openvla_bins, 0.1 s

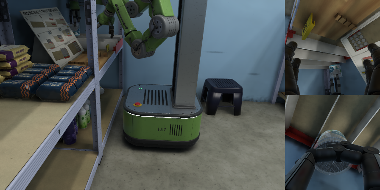R -481 -514 1670, -2 92 39, 48 35 -80, 0, tips 18 28 96, 18 -2 119, -18 49 147, -18 -49 147. L -254 -369 1386, -45 53 72, -82 7 -57, 126, tips 18 74 147, 18 -74 147, -18 -74 147, -18 74 147. Base. Camera 817, 3 -92 -39

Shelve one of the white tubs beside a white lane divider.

129 135 130 129 126 128 0 128 128 128 128 128 128 128 128 128 128 128 128 128 128 128 128 128 128 255 128 128 128 128 128 128 128 128 128 128 128 128 128 128 128
